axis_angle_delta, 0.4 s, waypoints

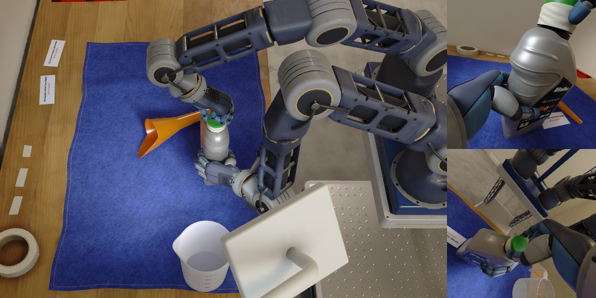R 683 24 242, -1 0 -100, -100 10 1, 19, tips 17 19 104, 11 64 105, 5 38 53, -9 36 48. L 679 30 107, 10 -90 -43, -99 -11 1, 53, tips 12 -7 104, 19 -73 106, 4 -73 105, -11 -74 102. Camera 732 769 1250, -5 -55 -83, -100 2 5

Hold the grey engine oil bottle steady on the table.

right position: 0.0 0.1 0.0; rotation: -0.65 -0.76 -0.05 0.1; gripper: 2.4; thumb: 0.0 -0.4 0.0; index: 0.0 0.4 0.0; middle: 0.0 0.0 0.1; ring: 0.0 0.0 0.1
left position: 0.0 -0.1 0.0; rotation: 0.02 -0.39 -0.92 0.2; gripper: 3.8; thumb: 0.4 -5.3 -2.2; index: -0.1 3.2 -0.7; middle: 0.0 1.8 -0.3; ring: 0.1 0.9 -0.1
